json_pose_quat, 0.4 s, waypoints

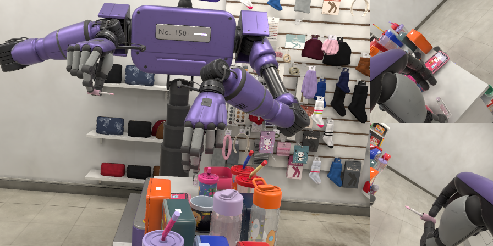R 718 -300 287, 40 -7 -91, 90 -16 40, 2, tips 29 61 195, 31 101 198, 11 78 113, -17 74 100, -38 72 91. L 751 69 80, 0 0 -100, -98 22 0, 87, tips 26 -25 218, 41 -138 220, 11 -139 220, -17 -71 116, -37 -68 104. Camera 1954 3 455, -98 2 -20, 1 100 7
{"right": {"position": [0.718, -0.300, 0.287], "rotation": [0.160, 0.750, 0.628, 0.131], "gripper": 0.002, "thumb": [0.029, 0.061, 0.195], "index": [0.031, 0.101, 0.198], "middle": [0.011, 0.078, 0.113], "ring": [-0.017, 0.074, 0.100], "little": [-0.038, 0.072, 0.091]}, "left": {"position": [0.751, 0.069, 0.080], "rotation": [0.002, -0.625, 0.781, 0.000], "gripper": 0.087, "thumb": [0.026, -0.025, 0.218], "index": [0.041, -0.138, 0.220], "middle": [0.011, -0.139, 0.220], "ring": [-0.017, -0.071, 0.116], "little": [-0.037, -0.068, 0.104]}}

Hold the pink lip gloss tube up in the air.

{"right": {"gripper": 0.000, "thumb": [0.030, 0.064, 0.194], "index": [0.031, 0.098, 0.197], "ring": [-0.018, 0.074, 0.100], "little": [-0.037, 0.072, 0.091]}, "left": {"position": [0.751, 0.068, 0.069], "thumb": [0.027, -0.025, 0.218], "little": [-0.037, -0.069, 0.104]}}
